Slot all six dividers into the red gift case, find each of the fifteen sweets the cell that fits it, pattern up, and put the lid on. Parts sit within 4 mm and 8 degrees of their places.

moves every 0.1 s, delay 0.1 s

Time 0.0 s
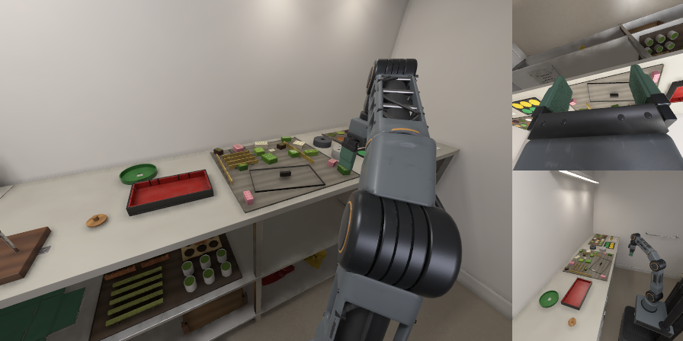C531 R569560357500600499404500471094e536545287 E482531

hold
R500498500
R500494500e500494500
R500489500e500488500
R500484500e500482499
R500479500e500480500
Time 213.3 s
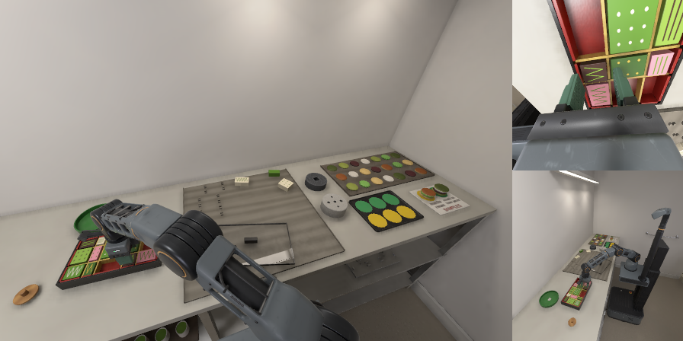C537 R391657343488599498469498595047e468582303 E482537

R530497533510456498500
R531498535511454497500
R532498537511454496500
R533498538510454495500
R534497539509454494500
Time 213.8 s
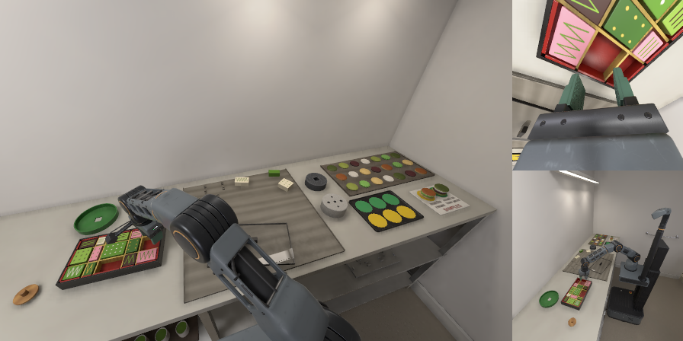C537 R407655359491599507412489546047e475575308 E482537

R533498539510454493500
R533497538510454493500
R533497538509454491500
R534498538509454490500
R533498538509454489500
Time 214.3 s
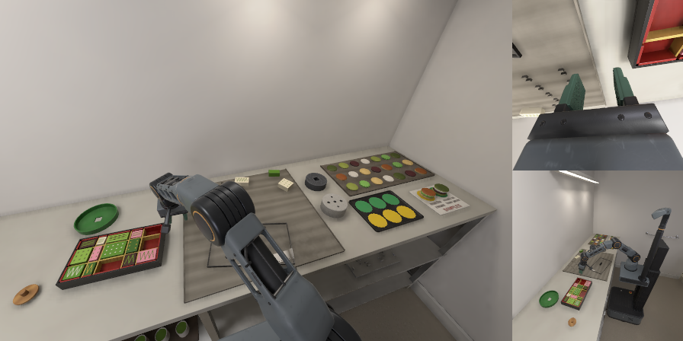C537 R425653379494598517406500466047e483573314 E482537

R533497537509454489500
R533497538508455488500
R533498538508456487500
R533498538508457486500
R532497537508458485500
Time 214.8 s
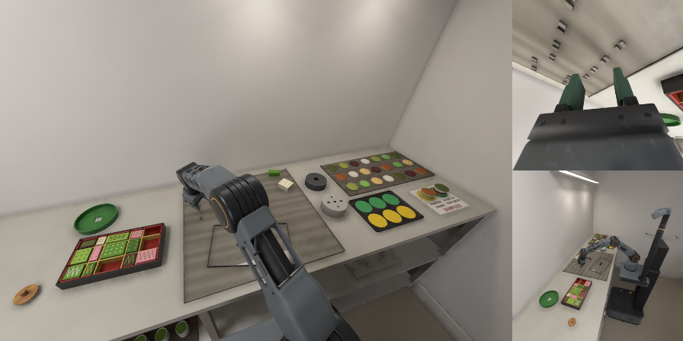C537 R443652398496596526462523410047e490573320 E482537

R532497537508460485500
R532498537507461485500
R532498537507461484500
R532498536506461483505
R531497535506462482500
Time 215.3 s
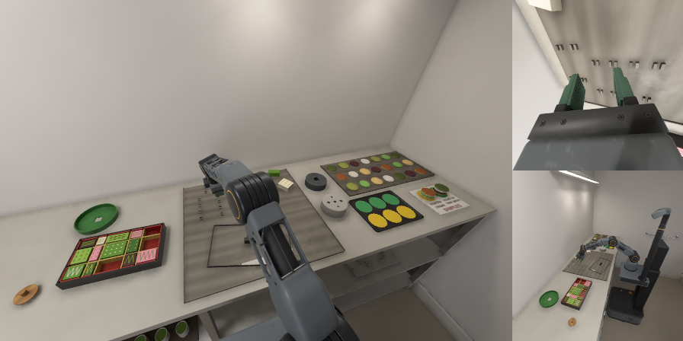C537 R460651417499593536538534414047e497576328 E482537

R531497535506462481521
R530497534506460480500
R528498532505460479533
R525499529505464480500
R522501526506469483517
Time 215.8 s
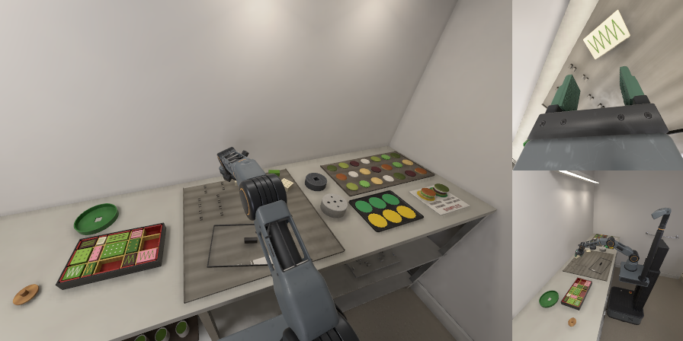C537 R476650434502590544592516464070e503584335 E482537

R516504519505479489500
R510507511502490495500
R504506505
hold
R501500500501500500500
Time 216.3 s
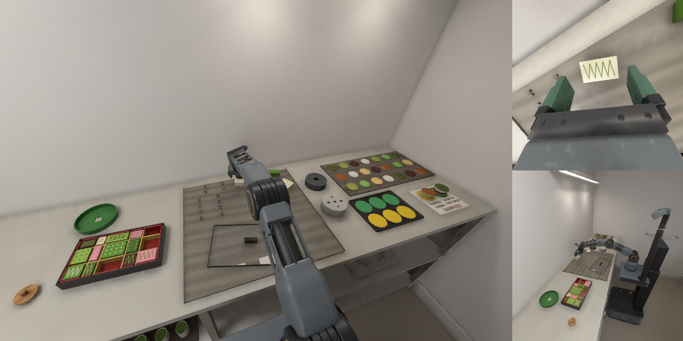C537 R484652443502587549600500495087e506589339 E482537

R500500500
hold
hold
hold
R500504503
R500508507
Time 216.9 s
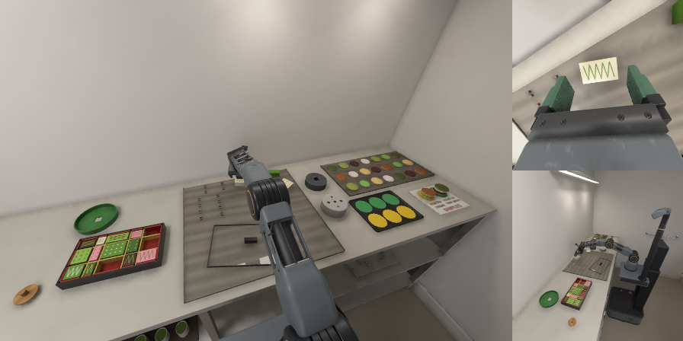C537 R484652443502587550600500495087e506589339 E482537

R500513510
R500513511
R500514510
R500513508500500500497
R500512504500500500496
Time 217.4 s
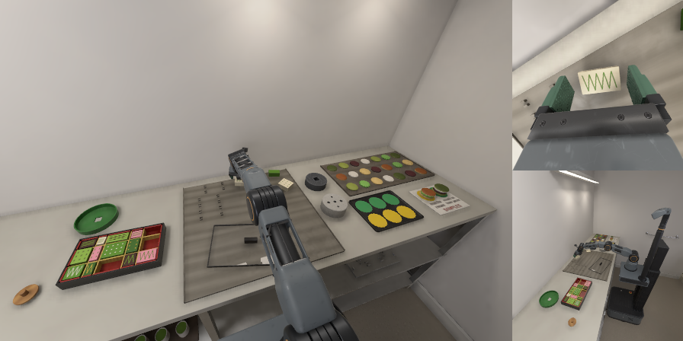C537 R484658447502587550600500495087e506600342 E482537

R500509502
R500505500
R500502500500500500497
hold
R500500500500500500497
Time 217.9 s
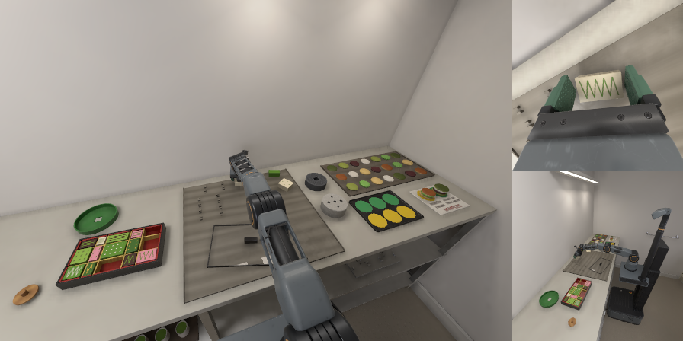C537 R484662448502587550600500495080e506604343 E482537

hold
R500500500500500500497
hold
R500500500500500500497
hold
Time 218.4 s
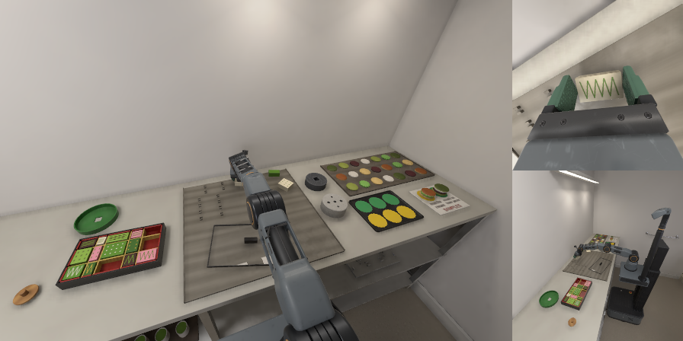C537 R484662449502587550600500495074e506605343 E482537

R500498500
R500491500500500500497
R499482499
R495473494
R487470486500499500500
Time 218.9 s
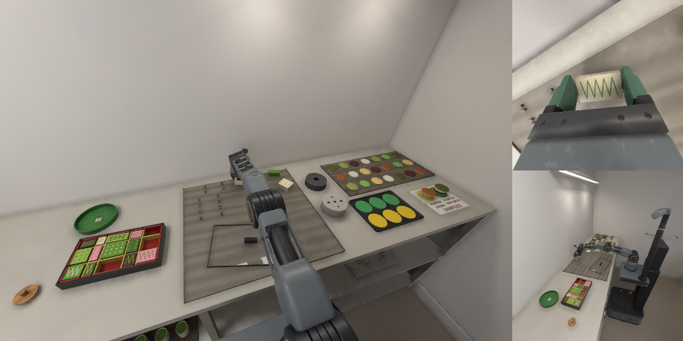C537 R484659448502587550600500495071e506603343 E482537

R474478472500498500500
R462490460500497500500
R455498452500497500500
R453500451500497500500
R454500451499496500500
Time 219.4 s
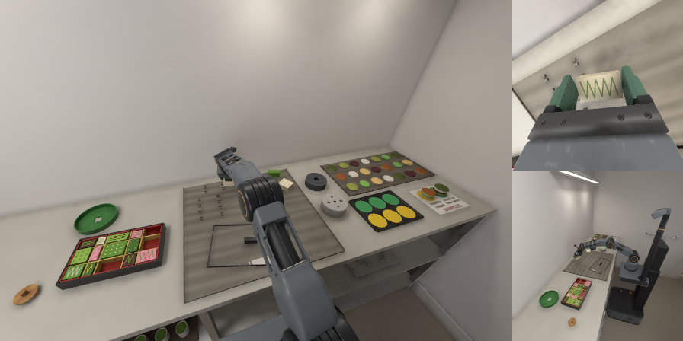C537 R469650433500586550600500499071e500583333 E482537

R453500451499496500500
R453500451500496500500
R453500451500496500500
R453500451500497500500
R454499451500497500500
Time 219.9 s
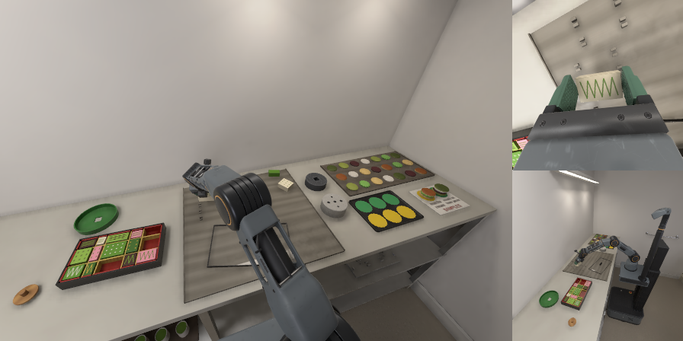C537 R444650409497586551600500506071e491572320 E482537

R454499451500496500500
R454500451499496500500
R453500451499496500500
R453500451500496500500
R453499451500496501500
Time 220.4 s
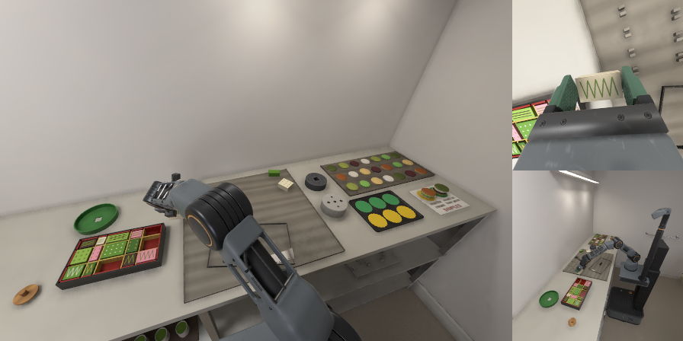C537 R419650384494586550599500512071e480570309 E482537

R453499451500497501500
R454500451500497500500
R453500451500496500500
R454500452500496500500
R455500453500496500500
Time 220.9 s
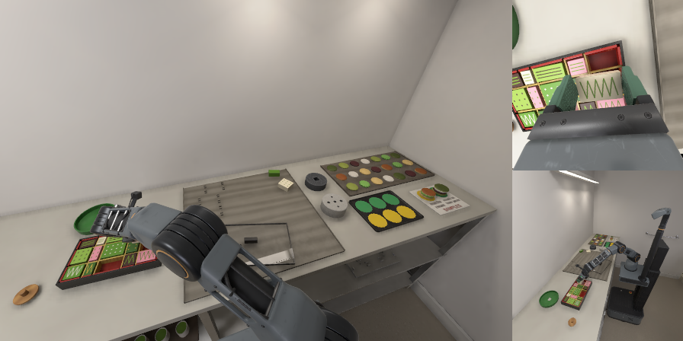C537 R394650359491586550598500518071e469576298 E482537

R461501459499497500500
R468504467499498501500
R479508479500498501500
R489510489
R496507496
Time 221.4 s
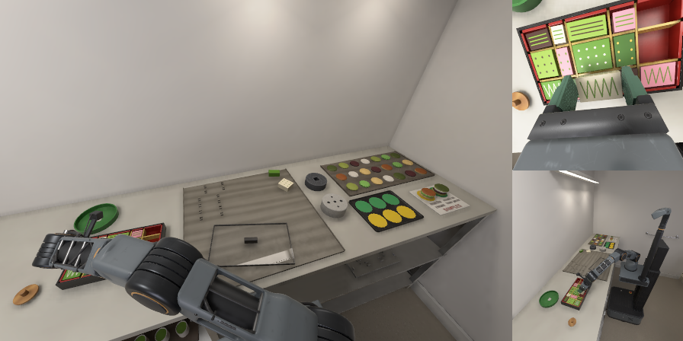C537 R375651340488586549597500523071e459587290 E482537

hold
hold
hold
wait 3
R501504500
R501508500
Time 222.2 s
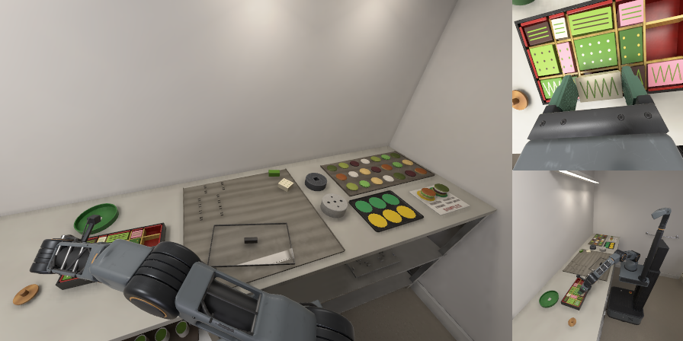C537 R374653339488586549597500524071e459589290 E482537

R500511500
R500510500
R500510500
R500510500
hold
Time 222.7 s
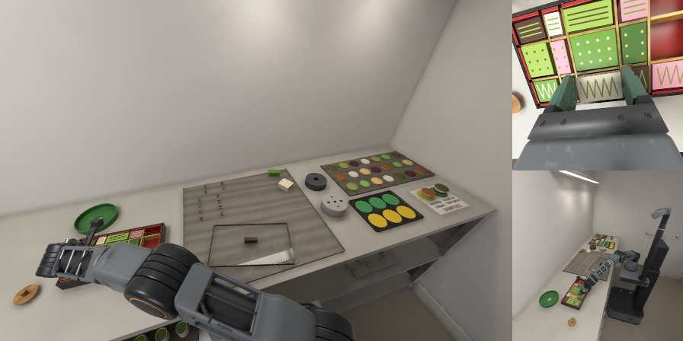C537 R374658339488586549597500524071e458591290 E482537

R500502500
hold
hold
R500499500499500500507
hold
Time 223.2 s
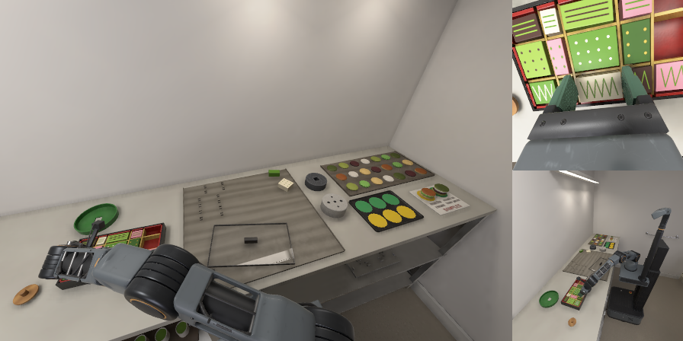C537 R374660339488586549597500524071e458591290 E482537

R500500500500500500500
R500500500
hold
hold
hold
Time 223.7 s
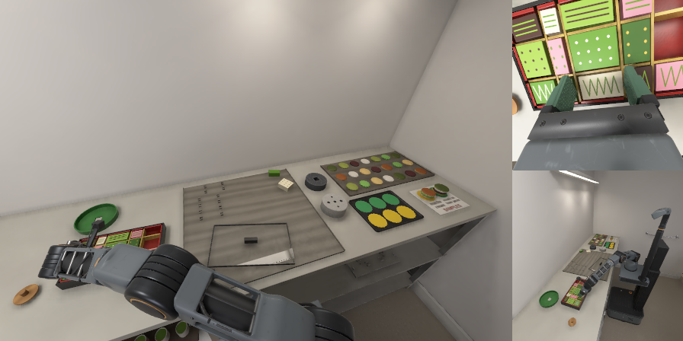C537 R374660339488586549597500524078e458591290 E482537

hold
R503493503
R508486506
R520485516501501500500
R532490525502502500500
R544494535503503500500
R550496540503504501500
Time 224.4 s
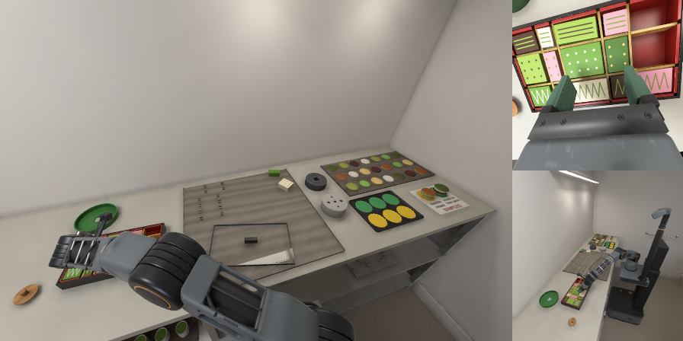C537 R382655345488586550597500522078e462583292 E482537

R553497542504504501500
R553498542504504501500
R553498541504504500500
R553497542504504500500
R553497542504504500500
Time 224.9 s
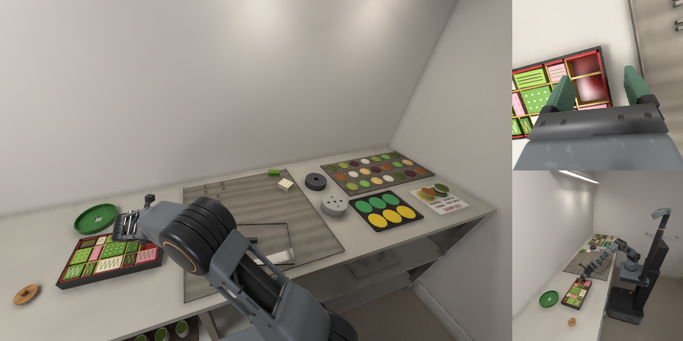C537 R409653365490582557599501516078e476568299 E482537

R553497542504504500500
R553498542504504500500
R553497542504504500500
R553497542504504500500
R552497542504504501500
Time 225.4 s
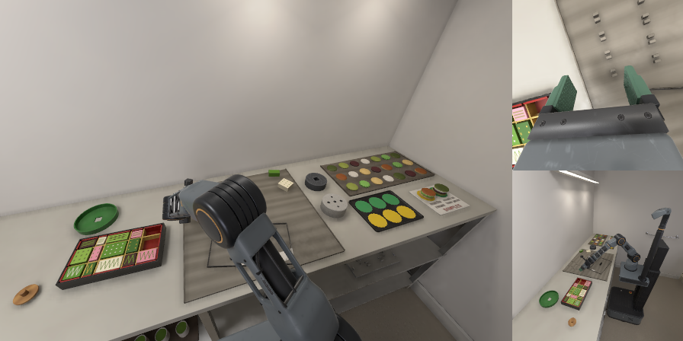C537 R437652387494578563600500509078e489563307 E482537

R553498541504504500500
R553497541504504500500
R553497542505504500500
R553497542505504500497
R553497542504504500500
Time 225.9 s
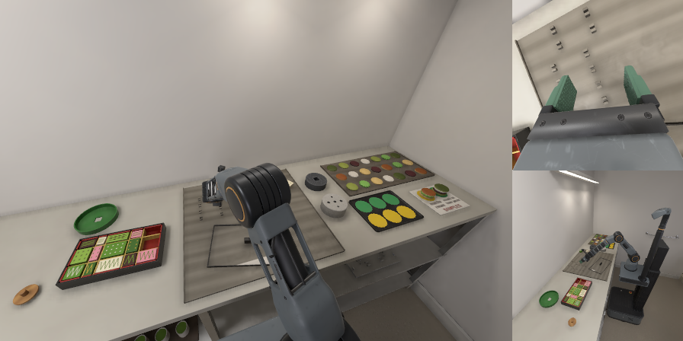C537 R465650408498573568600500503078e500562315 E482537

R552496542504505500500
R553497542504505500500
R553498541504504500500
R553497542504504500500
R552496542504504499500
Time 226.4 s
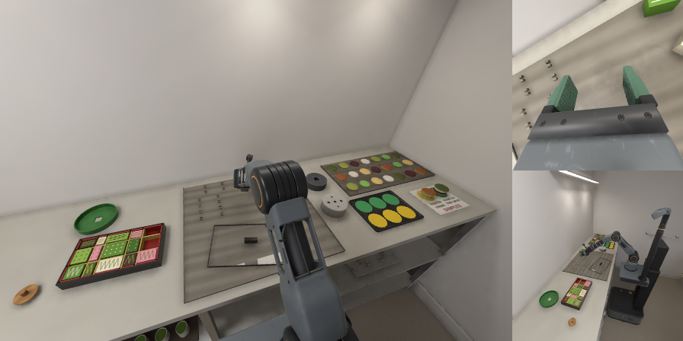C537 R493649428503568573600500495075e511566325 E482537

R552496542504504499500
R551497540504503500500
R546498536504503500500
R537500530503503499500
R524504520502502499500
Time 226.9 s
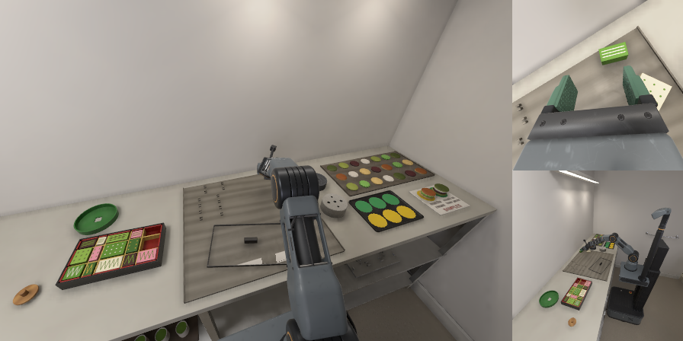C537 R520648448508563577599500489075e522576335 E482537

R513507512
R505505505
R501502502
hold
hold
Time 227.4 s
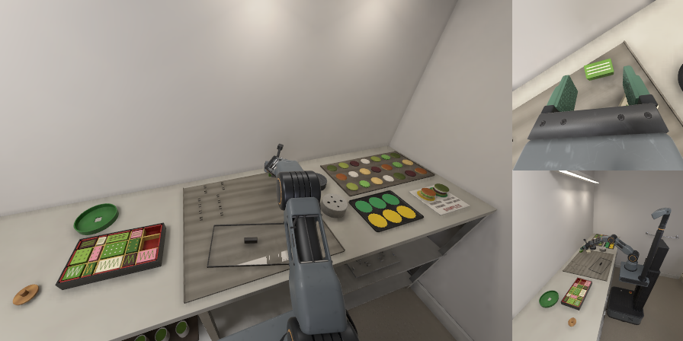C537 R527650454510562578599500487075e525582339 E482537

hold
R503500497497504501500
R507500493492509502500
R512499487487515503500
R516499482482519505500
R518499477478524508500
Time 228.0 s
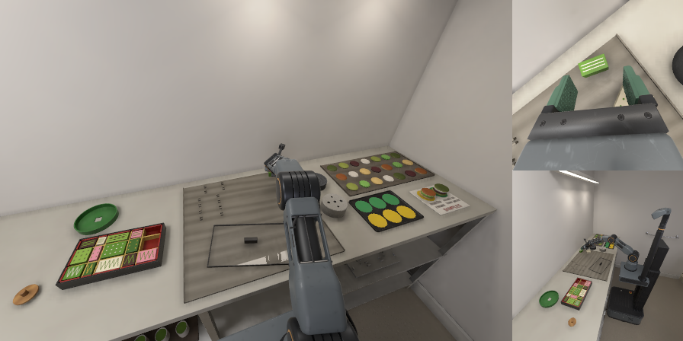C537 R530650451517570570597500475075e524582338 E482537

R519500474476527510500
R518501475478525511500
R516502479482521511500
R512506485489513507500
R508508491
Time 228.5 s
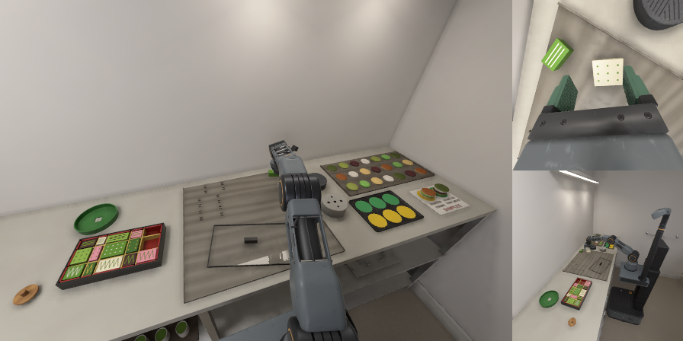C537 R538650439524592531578501438075e527587341 E482537

R503506495499501501500
hold
hold
hold
hold
R502507503
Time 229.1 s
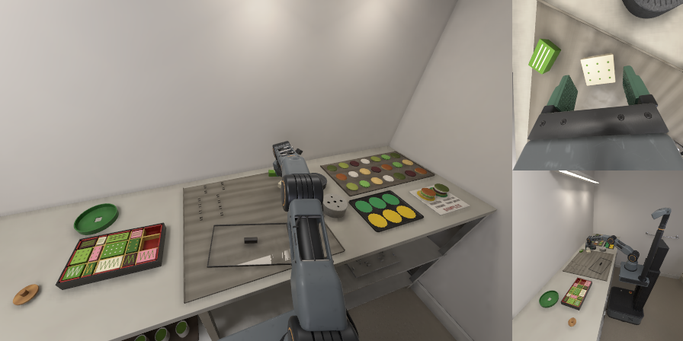C537 R540652437522594526575500434075e528587341 E482537

R504515505
R506520506500501500500
R506519506500501500497
R503516504
R501513502
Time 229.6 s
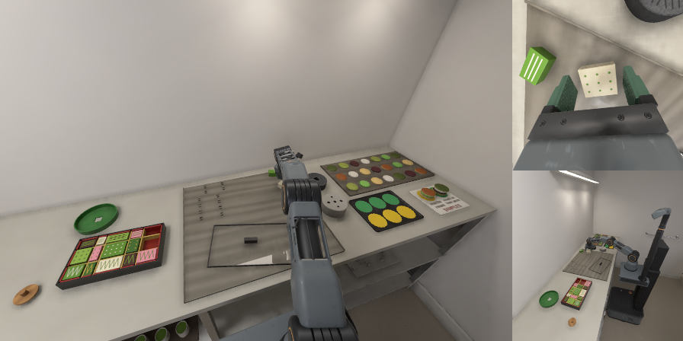C537 R543660439522594525575500433075e529593343 E482537

R500507500500500499496
hold
R500500500500500500497
R500500500
R500500500500500500497
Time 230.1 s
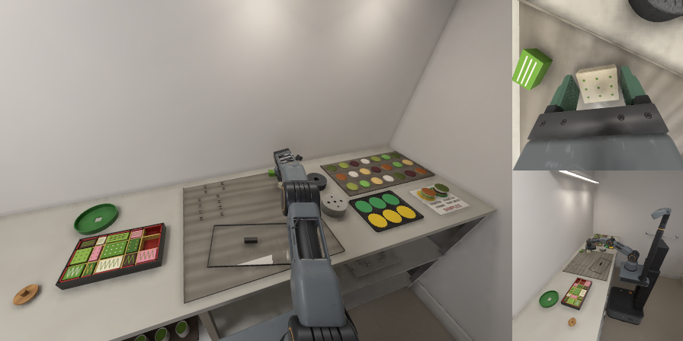C537 R543663439523594525575500433068e529595344 E482537

hold
R500500500500500500497
hold
R500500500500500500497
hold
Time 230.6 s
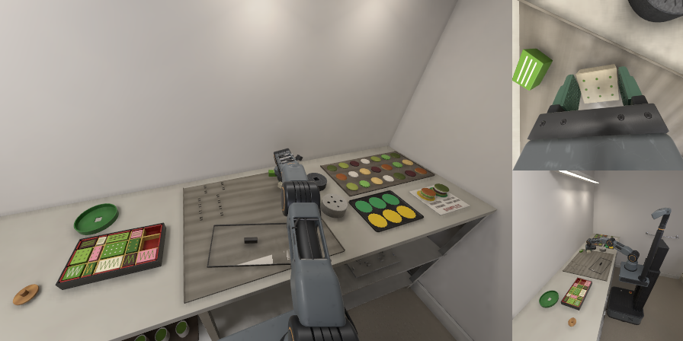C537 R543663439523594525575500433060e529595344 E482537

hold
R500500500500500500497
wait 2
R500491500
R499482499
R494473496
R486471491500499500500
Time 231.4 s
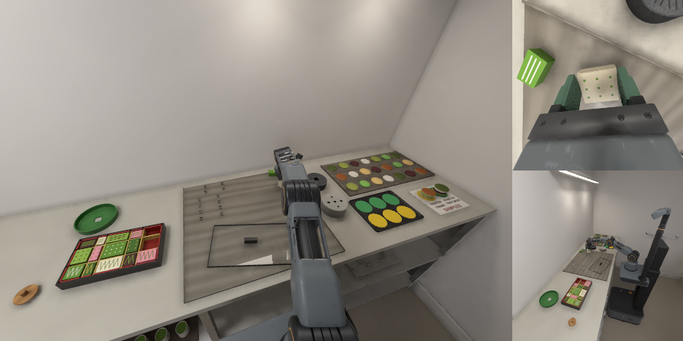C537 R543659439523594525575500433059e529594343 E482537

R470478483500495500500
R455490474500491500500
R446497468500489500500
R444499467500489500500
R444499466500489500500
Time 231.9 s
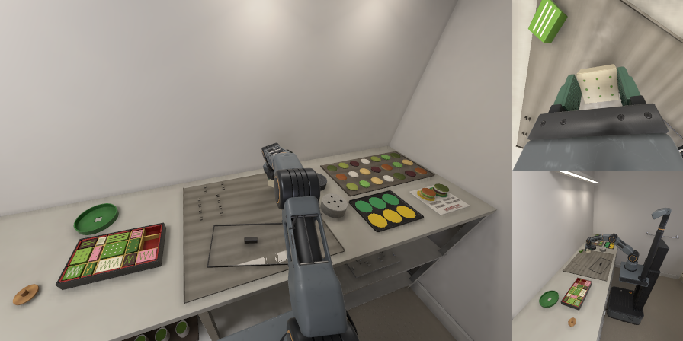C537 R525651430520594528581500442059e522577335 E482537

R443500466500488500500
R443500467500488500500
R443500467500488500500
R443500467499489501500
R443499466499489501500
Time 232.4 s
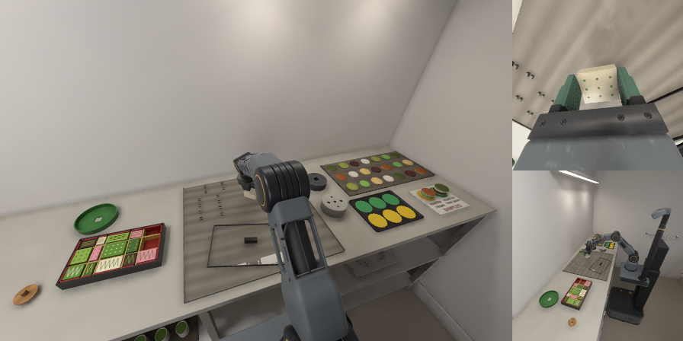C537 R495651413514594532592500460059e510566324 E482537

R444499467500489500500
R443499467500488500500
R443500467500488500500
R444500466500488500500
R444500466500489500500
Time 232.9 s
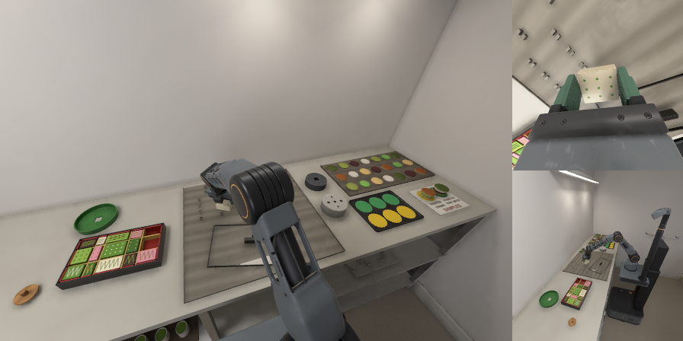C537 R465650396507594534598500480059e500562315 E482537

R444499466499489501500
R443500467499488501500
R443499467500488501500
R443499466500488500500
R444499466500489500500
